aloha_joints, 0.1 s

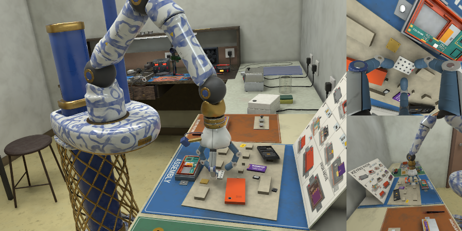R joints -14 42 -3 106 4 32 -111, 506 92 16, 0 0 -100, -50 87 0, 47, tips 0 -32 132, 27 16 133, -28 16 133. Torso joints 541. Base. Camera 1035 -498 474, -73 61 -32, 66 74 -10
[-0.238, 0.738, -0.044, 1.850, 0.061, 0.552, -1.943, 0.33, 0.000, -0.032, 0.132, 0.027, 0.016, 0.133, -0.028, 0.016, 0.133, 0.541, 0.000, 0.000, 0.000]

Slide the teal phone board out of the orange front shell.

[-0.236, 0.721, -0.044, 1.852, 0.059, 0.569, -1.943, 0.33, 0.000, -0.031, 0.132, 0.027, 0.015, 0.133, -0.027, 0.015, 0.133, 0.541, 0.000, 0.000, 0.000]
